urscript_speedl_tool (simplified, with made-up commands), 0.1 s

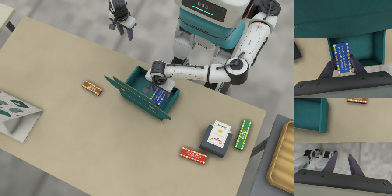R -206 1343 845, 0 100 0, -83 -1 56, 45. L -32 1371 534, 1 100 1, -83 0 55, 57. Base. Camera 2275, -7 94 35, 100 7 0

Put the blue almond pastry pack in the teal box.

right: speedl(in_tool([0.000, 0.000, 0.000, 0.00, 0.00, 0.00]), a=5)
right: rq_move(166)
left: speedl(in_tool([0.028, 0.059, 0.009, 0.07, 0.00, 0.08]), a=5)
left: rq_move(156)
set_base([0.000, 0.000, 0.00])
